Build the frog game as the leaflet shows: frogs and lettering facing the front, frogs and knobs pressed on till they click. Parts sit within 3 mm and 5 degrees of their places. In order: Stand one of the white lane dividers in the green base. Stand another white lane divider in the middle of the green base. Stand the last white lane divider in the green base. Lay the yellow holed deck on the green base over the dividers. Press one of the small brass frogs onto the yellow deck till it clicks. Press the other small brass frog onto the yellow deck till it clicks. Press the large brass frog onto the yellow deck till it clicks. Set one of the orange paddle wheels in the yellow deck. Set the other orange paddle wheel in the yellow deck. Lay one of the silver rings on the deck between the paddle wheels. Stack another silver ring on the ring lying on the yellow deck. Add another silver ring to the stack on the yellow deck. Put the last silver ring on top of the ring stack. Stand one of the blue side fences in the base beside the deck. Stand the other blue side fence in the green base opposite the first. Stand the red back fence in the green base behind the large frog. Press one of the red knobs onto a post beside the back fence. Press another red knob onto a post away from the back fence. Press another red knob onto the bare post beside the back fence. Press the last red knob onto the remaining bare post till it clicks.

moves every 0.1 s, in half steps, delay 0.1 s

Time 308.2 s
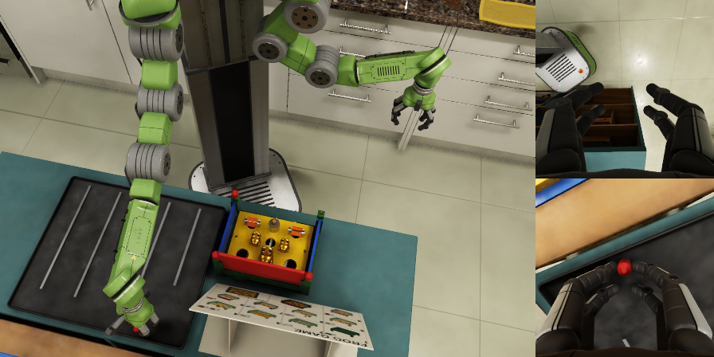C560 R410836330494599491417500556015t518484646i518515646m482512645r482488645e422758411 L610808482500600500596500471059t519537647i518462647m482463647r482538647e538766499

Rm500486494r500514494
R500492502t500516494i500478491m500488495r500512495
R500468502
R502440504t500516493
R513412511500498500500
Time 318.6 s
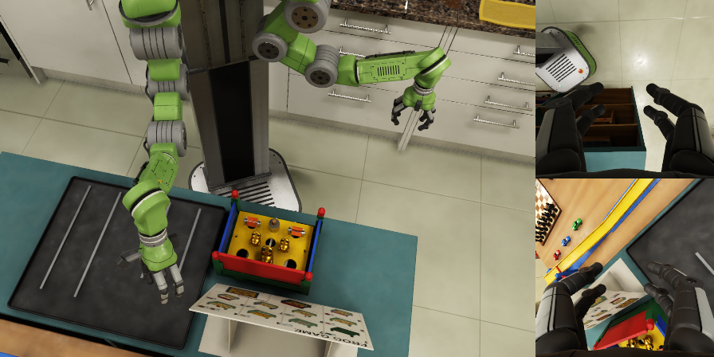C560 R435779338502591458442535574060t518462646i518538646m482537646r482463646e431760431 L611808482500600500596500471059t519537647i518462647m482463647r482538647e538765499

hold
hold
hold
hold
hold
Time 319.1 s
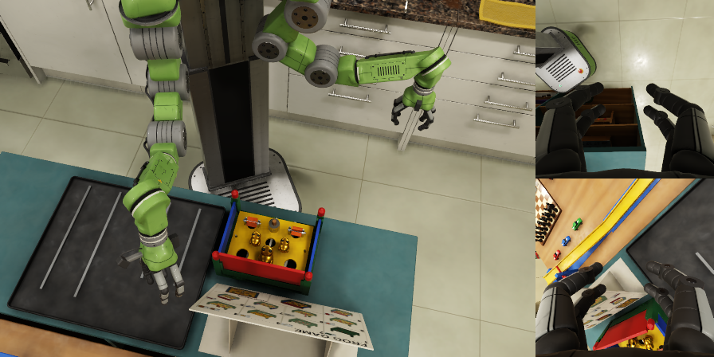C560 R435779338502591458443535574060t518462646i518538646m482537646r482463646e431760431 L611808482500600500596500471059t519537647i518462647m482463647r482538647e538765499

hold
hold
hold
hold
hold
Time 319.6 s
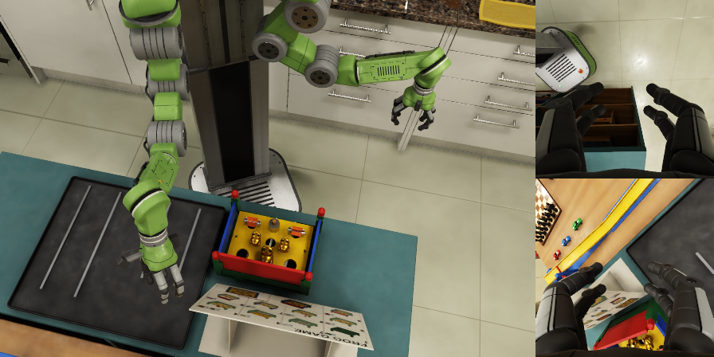C560 R435779338502591458443535574060t518462646i518538646m482537646r482463646e431760431 L611808482500600500596500471059t519537647i518462647m482463647r482538647e538765499

done
